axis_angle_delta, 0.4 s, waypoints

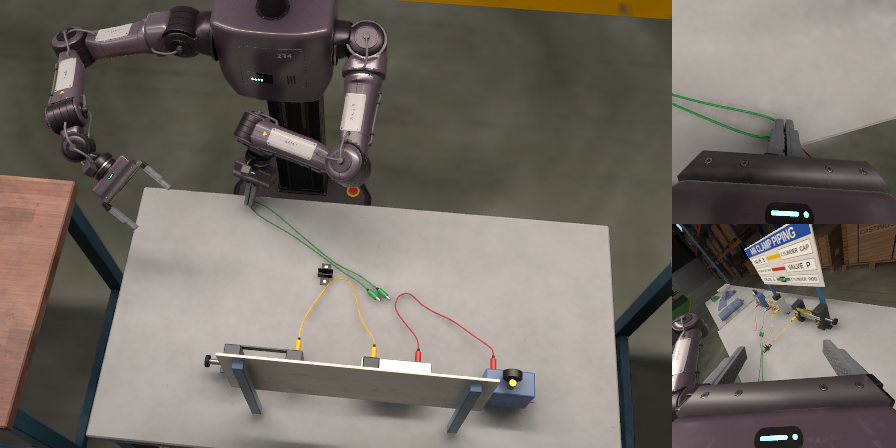R 507 -248 324, 45 81 -39, 73 -58 -36, 110. L 320 -71 25, 50 -18 -85, -33 -94 0, 2. Base. Camera 1311 287 1954, -44 -5 -90, -10 99 -1

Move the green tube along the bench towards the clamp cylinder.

right position: 0.0 0.1 0.0
left position: 0.0 -0.5 -0.7; rotation: 0.04 0.04 1.00 1.5; gripper: 0.0
base: 0.0 0.0 0.0
